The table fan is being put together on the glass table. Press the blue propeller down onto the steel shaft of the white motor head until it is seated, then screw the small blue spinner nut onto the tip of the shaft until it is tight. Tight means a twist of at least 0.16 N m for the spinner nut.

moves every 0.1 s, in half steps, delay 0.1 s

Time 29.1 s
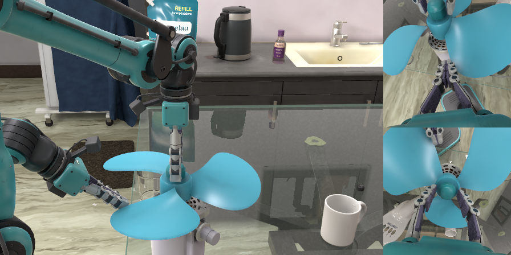C525 R490624458500600500492500600055e428522382 L461640445564571529542500409000e358522441

R497496499500368500500
R499496498500368500500
R499498498500368500500
R499498498500368500500
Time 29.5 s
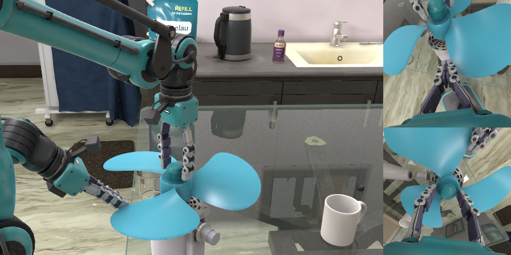C525 R490624458500600500424500565055e428522382 L461640445564571529542500409000e358522441

R497498499500368500500
R497496499500368500500
R496496498500368500500
R497496499500368500500
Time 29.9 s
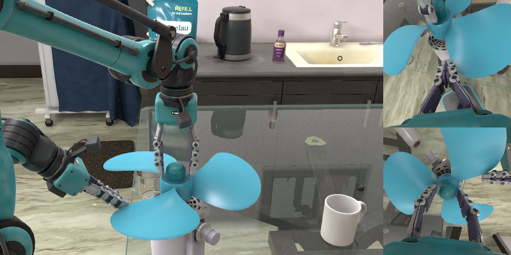C525 R490624458500600500400500492055e428522382 L461640445564571529542500409000e358522441

R497496499500368500500
R499496498500368500500
R499498498502368499500
R499498498502370499500
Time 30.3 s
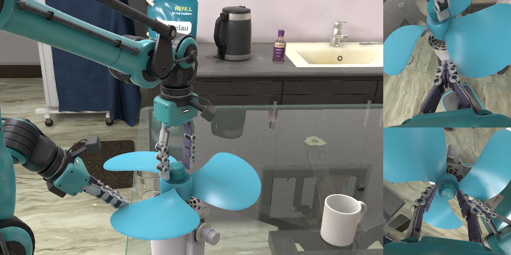C525 R490624458500600500436499423055e428522382 L461640445564571529542500409000e358522441

R497498499502386499500
R497496499500406500500
R497496499500440500500
hold
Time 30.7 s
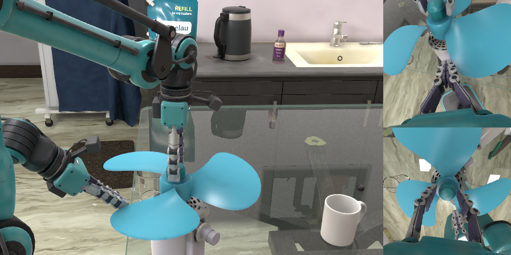C525 R490624458500600500496500400055e428522382 L461640445564571529542500409000e358522441

hold
R499498498500498500460
R499498498500500500460
R497498499500500500460
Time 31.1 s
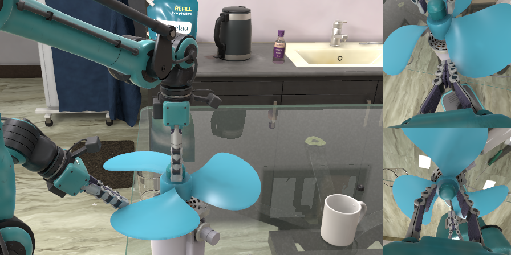C525 R490624458500600500503500400054e428522382 L461640445564571529542500409000e358522441

R497496499500502500460
R496496498500502500490
R496496498500500500490
R496496498500504500490
R497496499500526500500
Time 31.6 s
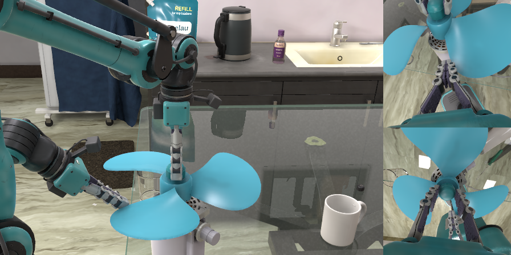C525 R490624458500600500503500400041e428522382 L461640445564571529542500409000e358522441

R497498499500554500500
R497498499500588500500
R497498499500610500500
R497498499500624500500
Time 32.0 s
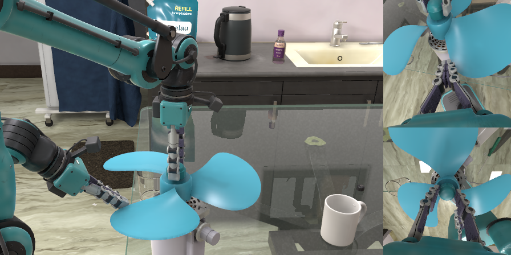C525 R490624458500600500476500403041e428522382 L461640445564571529542500409000e358522441

R497498499500630500500
R497498499500632500500
R497498499500632500500
R498498501500632500500
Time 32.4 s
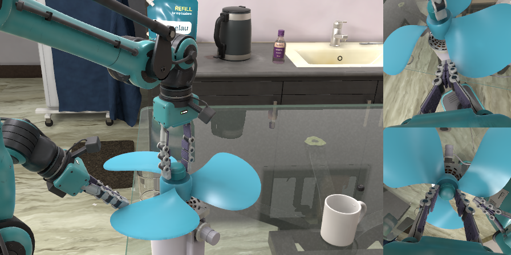C525 R490624458500600500416500446041e428522382 L461640445564571529542500409000e358522441

R498498501500632500500
R498498501500632500500
R500498500500632500500
R500498500500632500500
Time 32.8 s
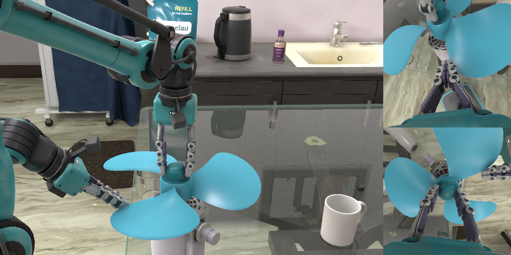C525 R490624458500600500402500521041e428522382 L461640445564571529542500409000e358522441

R500498500500634500500
R500498500500634500500
R500498500500632500500
R499498498500632500500
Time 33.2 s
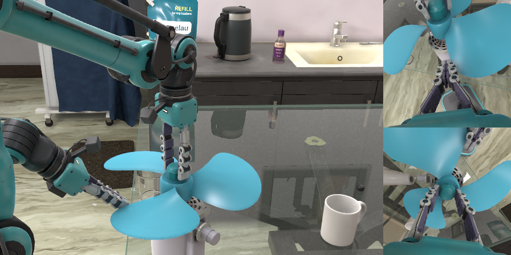C525 R490624458500600500446500584041e428522382 L461640445564571529542500409000e358522441

R499498498500632500500
R499498498500632500500
R499498498500632500500
R499498498500632500500
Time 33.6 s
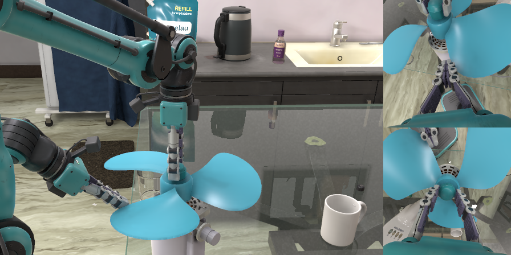C525 R490624458500600500522500598041e428522382 L461640445564571529542500409000e358522441

R499498498500632500500
R499498498500632500500
R499498498500634500500
R499498498500634500500
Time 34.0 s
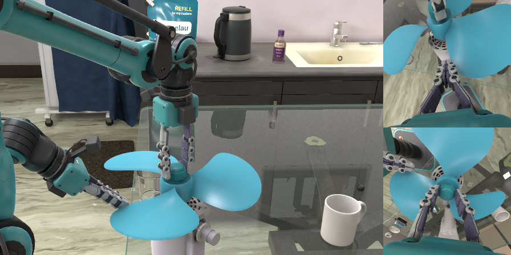C525 R490624458500600500584500553041e428522382 L461640445564571529542500409000e358522441

R499498498500630500500
R499498498500614500500
R499498498500594500500
R498498497500560500500
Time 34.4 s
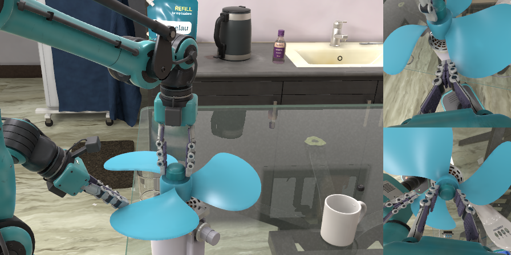C525 R490625458500600500598500480041e428522382 L461640445564571529542500409000e358522441

hold
hold
hold
hold
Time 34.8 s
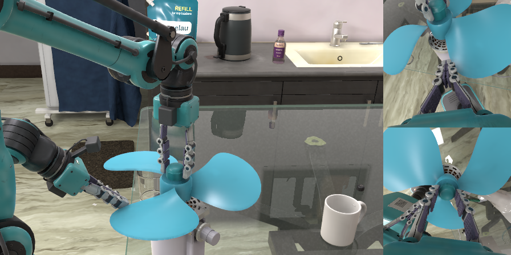C525 R490625458500600500590500455041e428522382 L461640445564571529542500409000e358522441

R499498498500500500514
hold
hold
hold
hold
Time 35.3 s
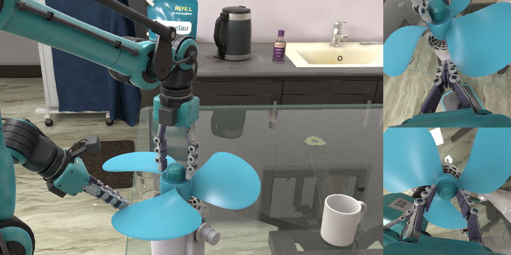C525 R490625458500600500589500455055e428522382 L461640445564571529542500409000e358522441

R497496499
R497496499499496498500
R497496499499474498500
R497496499500446500500
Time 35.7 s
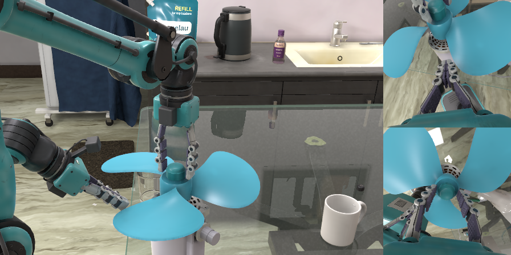C525 R490625458500600500590500457055e428522382 L461640445564571529542500409000e358522441

R497496499500414500500
R499498498500390500500
R499498498500376500500
R499498498500370500500
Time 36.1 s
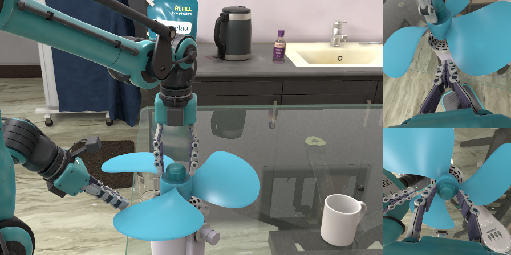C525 R490625458500600500600500507055e428522382 L461640445564571529542500409000e358522441

R497496499500368500500
R497496499500368500500
R497496499500368500500
R499498498500368500500
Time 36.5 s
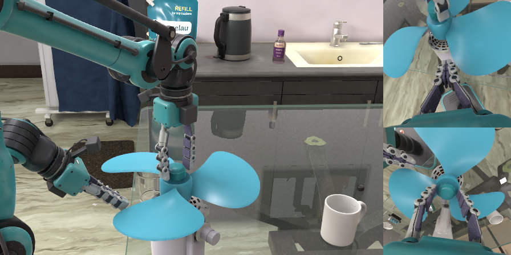C525 R490624458500600500565500576055e428522382 L461640445564571529542500409000e358522441

R499498498500368500500
R499498498500368500500
R497496499500368500500
R497496499500368500500
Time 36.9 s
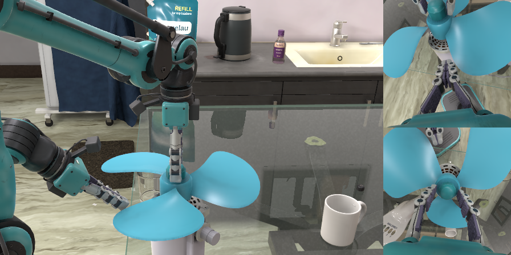C525 R490625458500600500492500600055e428522382 L461640445564571529542500409000e358522441

R497496499500368500500
R497498499500368500500
R497498499500368500500
R499498498500368500500
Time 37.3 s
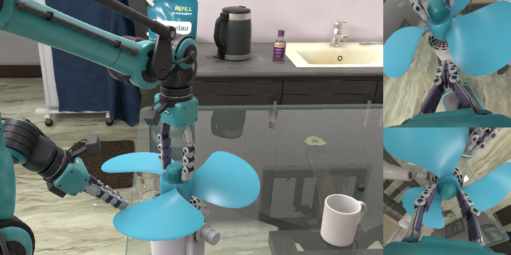C525 R490625458500600500424500565055e428522382 L461640445564571529542500409000e358522441

R499496498500368500500
R499496498500368500500
R497496499500368500500
R497498499500368500500
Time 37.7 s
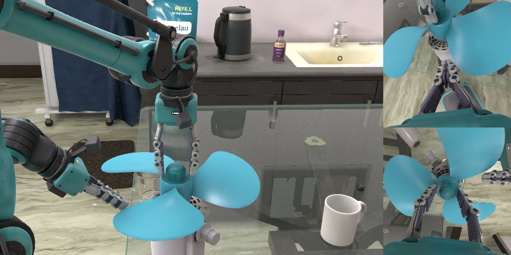C525 R490624458500600500400500492055e428522382 L461640445564571529542500409000e358522441

R497498499500368500500
R497498499502368499500
R499496498502368499500
R498496497500370500500
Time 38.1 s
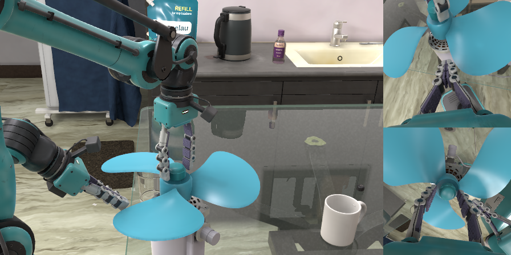C525 R490625458500600500436500423055e428522383 L461640445564571529542500409000e358522441

R498496497500386500500
R497498499500406500500
R497498499500440500500
hold
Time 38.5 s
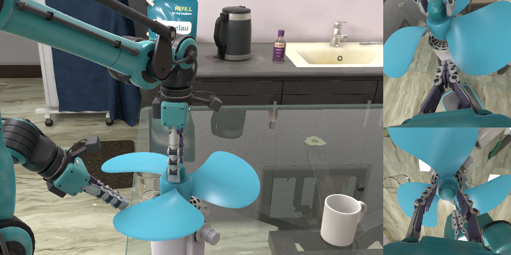C525 R490625458500600500495500400055e428522382 L461640445564571529542500409000e358522441

hold
R497496499500498500460
R497496499500500500460
R499496498500500500460
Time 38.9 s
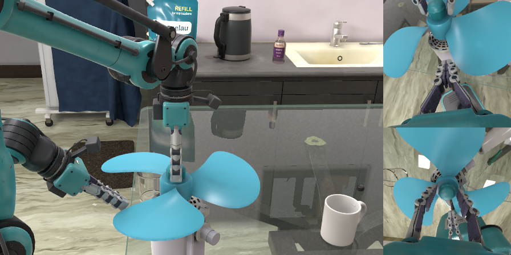C525 R490625458500600500503500400047e428522382 L461640445564571529542500409000e358522441

R499498498500500500460
R499498498500506500500
R499498498500528500500
R499498498500554500500
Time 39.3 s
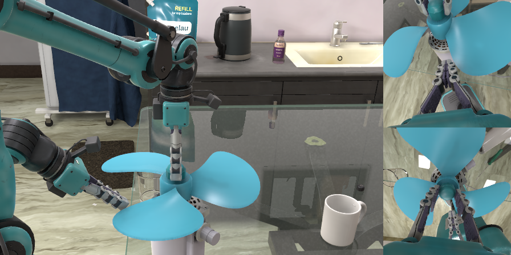C525 R490624458500600500501500400040e428522382 L461640445564571529542500409000e358522441

R499498498500586500500
R499498498500610500500
R499498498500624500500
R499498498499630498500
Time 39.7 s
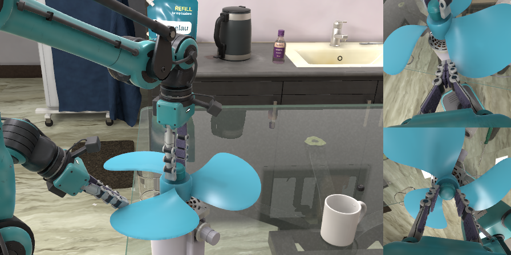C525 R490625458500600500451500413040e428522382 L461640445564571529542500409000e358522441

R499498498499632498500
R499498498500632500500
R499498498500632500500
R499498498500632500500
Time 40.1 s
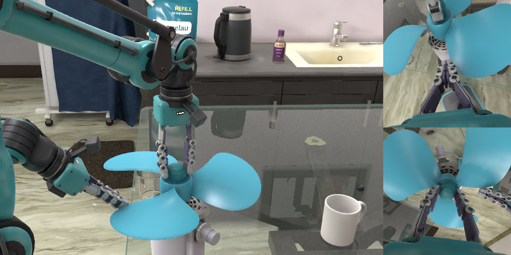C525 R490625458500600500404500472040e428522382 L461640445564571529542500409000e358522441

R499498498500632500500
R500498500500632500500
R500498500500634500500
R500498500500634500500
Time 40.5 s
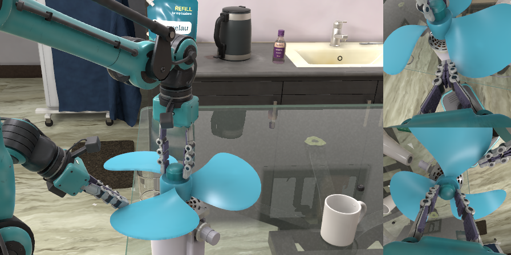C525 R490625458500600500413500549040e428522382 L461640445564571529542500409000e358522441

R499498498500632500500
R499498498500632500500
R499498498500632500500
R499498498500632500500
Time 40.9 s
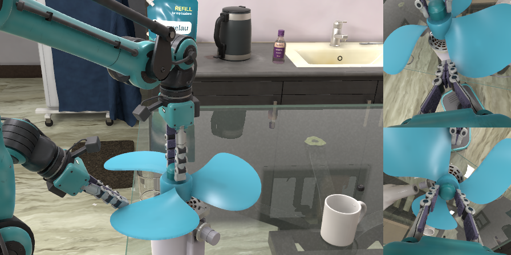C525 R490625458500600500473500596040e428522382 L461640445564571529542500409000e358522441

R499498498500632500500
R499498498500632500500
R499498498500632500500
R499498498500632500500
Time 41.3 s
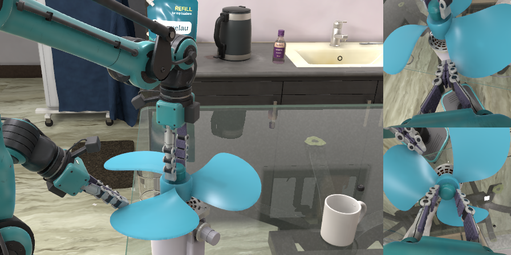C525 R490625458500600500549500587040e428522382 L461640445564571529542500409000e358522441

R499498498500632500500
R499498498500632500500
R499498498500634500500
R499498498500630500500
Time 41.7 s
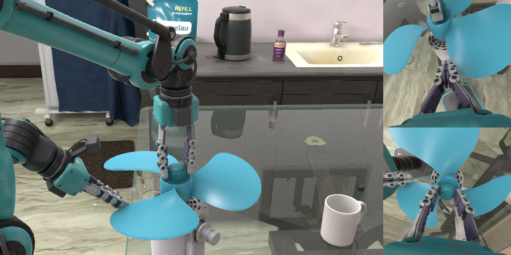C525 R490625458500600500596500526040e428522382 L461640445564571529542500409000e358522441

R499498498500616500500
R499498498500594500500
R499498498500560500500
hold
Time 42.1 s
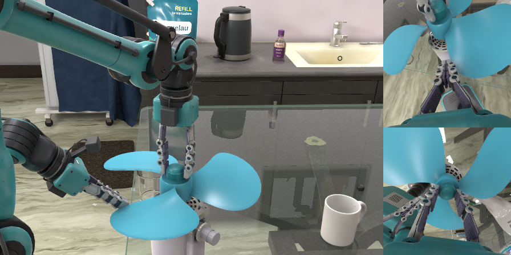C525 R490625458500600500593500462040e428522383 L461640445564571529542500409000e358522441

hold
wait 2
R499498498500500500515
hold
hold
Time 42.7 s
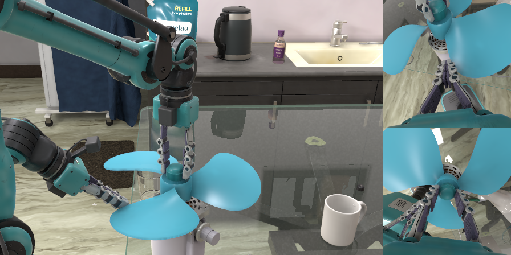C525 R490625458500600500590500455040e428522383 L461640445564571529542500409000e358522441

hold
hold
hold
R497496499500496500500
R497496499500474500500
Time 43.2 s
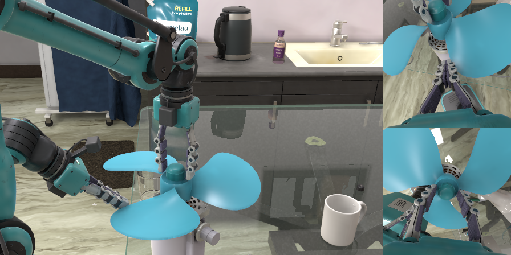C525 R490625458500600500589500455055e428522383 L461640445564571529542500409000e358522441

R497496499500444500500
R497498499502412499500
R499498498502386499500
R499498498500372500500
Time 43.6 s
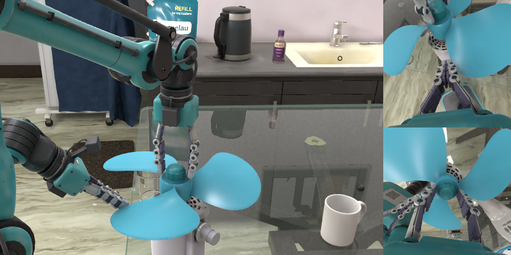C525 R490625458500600500598500481055e428522383 L461640445564571529542500409000e358522441

R499496498500368500500
R497496499500366500500
R497496499500366500500
R497498499500366500500
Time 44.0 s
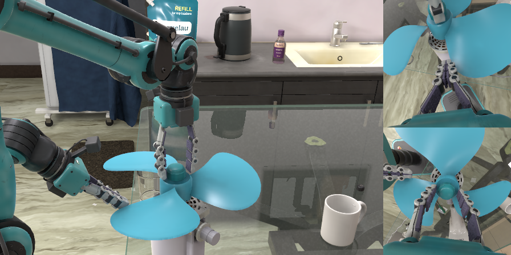C525 R490625458500600500583500555055e428522383 L461640445564571529542500409000e358522441

R497498499500366500500
R497498499500364500500
R499496498500364500500
R499496498500364500500
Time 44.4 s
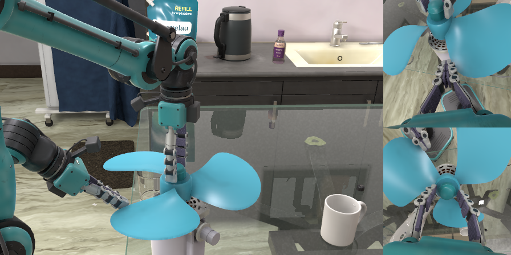C525 R490625458500600500518500598055e428522383 L461640445564571529542500409000e358522441

R499496498500366500500
R497498499500366500500
R497498499500366500500
R497498499500366500500
